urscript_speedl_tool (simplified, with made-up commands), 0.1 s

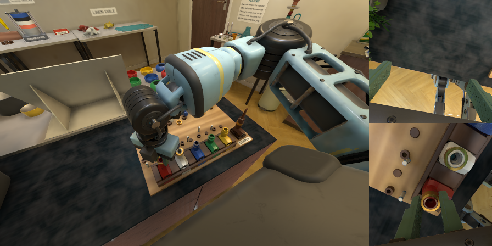R -73 363 174, -1 100 0, 93 1 -36, 25. L -375 200 39, 0 100 0, 88 0 48, 110. Base. Head -29 48. Camera 462, 0 74 67, 100 0 0

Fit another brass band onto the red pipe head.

right: speedl(in_tool([0.000, 0.000, 0.000, 0.00, 0.00, 0.00]), a=5)
right: rq_move(171)
left: speedl(in_tool([0.000, 0.000, 0.000, 0.00, 0.00, 0.00]), a=5)
left: rq_move(0)
set_base([0.000, 0.000, 0.00])
set_head([0.00, 0.00])
